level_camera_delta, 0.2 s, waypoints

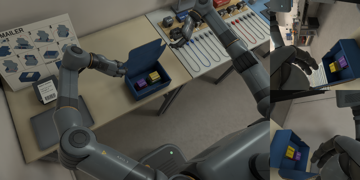R 248 725 626, -69 73 0, -2 -3 -100, 39, tips 17 19 123, 26 75 125, 6 75 125, -13 40 67. L -35 720 453, 37 68 63, -85 -1 52, 58, tips 17 -9 124, 27 -84 125, 6 -84 125, -13 -40 67. Base. Camera 1791, 6 90 42, 100 -7 0

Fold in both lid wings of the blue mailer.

R482503507503491503501t500500500i500500500m500500500r500500500 L498509507496491500499t500500500i500500500m500501500r500500500 B500500500
